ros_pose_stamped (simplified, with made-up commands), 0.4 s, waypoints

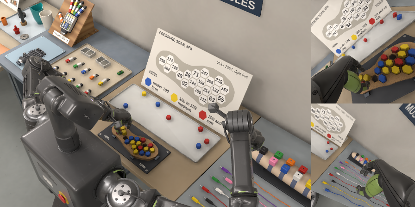R 424 -332 359, -18 3 -98, 98 -2 -18, 38, tips 15 21 124, 24 73 125, 6 73 125, -10 40 66, -21 39 59. L 392 233 47, -1 0 -100, -100 1 1, 20, tips 16 -22 125, 15 -71 126, 6 -44 73, -10 -41 65, -22 -39 59. Base. Camera -285 -708 1373, 48 51 -71, 70 -71 -4
right_pose: {position: {x: 0.4236, y: -0.3317, z: 0.3592}, orientation: {x: -0.712, y: -0.696, z: 0.055, w: 0.075}}
right_gripper: {position: 0.0377}
right_thumb: {thumb_x: 0.0150, thumb_y: 0.0207, thumb_z: 0.1241}
right_index: {index_x: 0.0237, index_y: 0.0733, index_z: 0.1252}
right_middle: {middle_x: 0.0063, middle_y: 0.0734, middle_z: 0.1254}
right_ring: {ring_x: -0.0096, ring_y: 0.0400, ring_z: 0.0656}
right_little: {little_x: -0.0212, little_y: 0.0388, little_z: 0.0593}
left_pose: {position: {x: 0.3920, y: 0.2330, z: 0.0471}, orientation: {x: 0.704, y: -0.710, z: -0.002, w: 0.005}}
left_gripper: {position: 0.0202}
left_thumb: {thumb_x: 0.0156, thumb_y: -0.0224, thumb_z: 0.1246}
left_index: {index_x: 0.0150, index_y: -0.0714, index_z: 0.1259}
left_middle: {middle_x: 0.0061, middle_y: -0.0438, middle_z: 0.0727}
left_ring: {ring_x: -0.0102, ring_y: -0.0411, ring_z: 0.0650}
left_little: {little_x: -0.0216, little_y: -0.0392, little_z: 0.0593}
base: {forward: 0.0000, left: 0.0000, turn_left: 0.000}

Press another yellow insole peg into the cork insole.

right_pose: {position: {x: 0.4233, y: -0.3322, z: 0.3592}, orientation: {x: -0.712, y: -0.696, z: 0.057, w: 0.075}}
right_gripper: {position: 0.0376}
right_thumb: {thumb_x: 0.0150, thumb_y: 0.0208, thumb_z: 0.1241}
right_index: {index_x: 0.0235, index_y: 0.0739, index_z: 0.1250}
right_middle: {middle_x: 0.0062, middle_y: 0.0735, middle_z: 0.1251}
right_ring: {ring_x: -0.0096, ring_y: 0.0403, ring_z: 0.0653}
right_little: {little_x: -0.0210, little_y: 0.0389, little_z: 0.0590}
left_pose: {position: {x: 0.3665, y: 0.2389, z: 0.0531}, orientation: {x: 0.705, y: -0.709, z: -0.002, w: 0.005}}
left_gripper: {position: 0.0200}
left_thumb: {thumb_x: 0.0155, thumb_y: -0.0222, thumb_z: 0.1246}
left_middle: {middle_x: 0.0061, middle_y: -0.0440, middle_z: 0.0736}
left_ring: {ring_x: -0.0102, ring_y: -0.0406, ring_z: 0.0654}
left_little: {little_x: -0.0210, little_y: -0.0391, little_z: 0.0593}
base: {forward: -0.0003, left: -0.0001, turn_left: 0.000}
